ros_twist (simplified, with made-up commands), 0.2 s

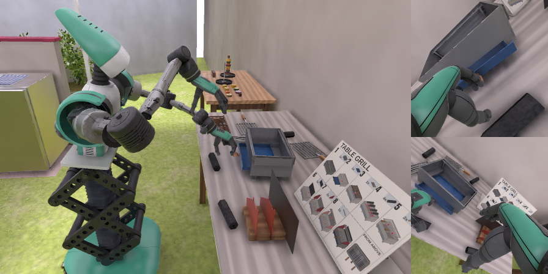R 473 -150 356, 0 0 -100, 100 0 0, 96, tips 15 -12 123, 21 106 124, 4 106 125, -13 107 122, -28 104 102. L 586 33 56, 12 -2 -99, -98 14 -12, 48, tips 15 -15 124, 24 -79 126, 6 -78 125, -10 -41 65, -22 -39 59. Base. Camera 372 -1067 709, 9 89 -45, 100 -9 2

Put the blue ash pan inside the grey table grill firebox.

right_twist: {linear: {x: 0.000, y: 0.000, z: 0.000}, angular: {x: 0.00, y: 0.00, z: 0.00}}
right_gripper: {position: 0.096}
right_thumb: {thumb_x: 0.000, thumb_y: 0.000, thumb_z: 0.000}
right_index: {index_x: 0.000, index_y: 0.000, index_z: 0.000}
right_middle: {middle_x: 0.000, middle_y: 0.000, middle_z: 0.000}
right_ring: {ring_x: 0.000, ring_y: 0.000, ring_z: 0.000}
right_little: {little_x: 0.000, little_y: 0.000, little_z: 0.000}
left_twist: {linear: {x: 0.072, y: -0.010, z: 0.000}, angular: {x: 0.00, y: 0.00, z: 0.00}}
left_gripper: {position: 0.050}
left_thumb: {thumb_x: 0.000, thumb_y: 0.000, thumb_z: 0.000}
left_index: {index_x: 0.000, index_y: 0.000, index_z: 0.000}
left_middle: {middle_x: 0.000, middle_y: 0.000, middle_z: 0.000}
left_ring: {ring_x: 0.000, ring_y: 0.000, ring_z: 0.000}
left_little: {little_x: 0.000, little_y: 0.000, little_z: 0.000}
cmd_vel: {linear: {x: 0.000, y: 0.000}, angular: {z: 0.00}}
